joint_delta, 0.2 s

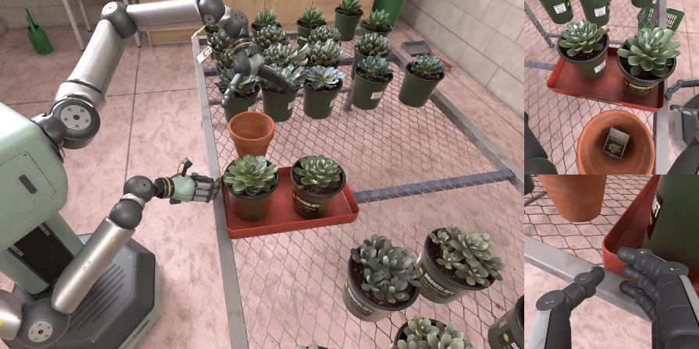R joints 47 -16 -76 94 -27 -54 144, 358 421 48, 33 82 -47, 94 -31 12, 21, tips 0 -18 145, 23 16 146, 0 21 148, -23 16 146. L joints 47 125 -43 91 -45 59 153, 405 612 273, 66 -42 -62, -60 -79 -10, 126, tips 0 102 125, 23 -101 130, 0 -101 130, -23 -101 130. Torso joints 377. Camera 816 -37 801, -35 57 -74, 84 55 3

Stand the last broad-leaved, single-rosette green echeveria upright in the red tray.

R483520511551477471509514t500496500i500505500m500512501r500504500 L501501500501500500500500t500500500i500499499m500499499r500499499
